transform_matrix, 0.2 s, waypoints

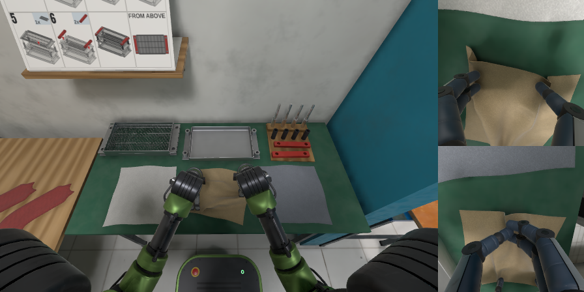R 397 -96 844, -2 0 -100, -100 2 2, 0, tips 0 -4 141, 12 1 143, -12 -2 145. L 398 90 817, -2 0 -100, 100 -3 -2, 92, tips 0 50 145, 12 -58 145, -12 -59 145. Base. Head 0 55. Camera 100 0 1573, 58 0 -82, 0 -100 0
right matrix: -0.025 -0.999 -0.022 0.397 -1.000 0.025 0.000 -0.096 0.000 0.022 -1.000 0.844; gripper: 0.000; thumb: 0.000 -0.004 0.141; index: 0.012 0.001 0.143; middle: -0.012 -0.002 0.145
left matrix: 0.028 0.999 -0.016 0.398 1.000 -0.028 0.000 0.090 -0.001 -0.016 -1.000 0.817; gripper: 0.092; thumb: 0.000 0.050 0.145; index: 0.012 -0.058 0.145; middle: -0.012 -0.059 0.145
base: 0.000 0.000 0.000
head: -0.001 0.959

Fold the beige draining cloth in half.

right matrix: -0.025 -0.999 -0.024 0.398 -1.000 0.025 0.000 -0.096 0.000 0.024 -1.000 0.844; thumb: 0.000 0.008 0.135; index: 0.012 -0.009 0.138; middle: -0.012 -0.016 0.137
left matrix: 0.029 0.999 -0.031 0.396 1.000 -0.029 0.000 0.091 0.000 -0.031 -1.000 0.811; gripper: 0.107; thumb: 0.000 0.070 0.142; index: 0.012 -0.054 0.146; middle: -0.012 -0.052 0.147
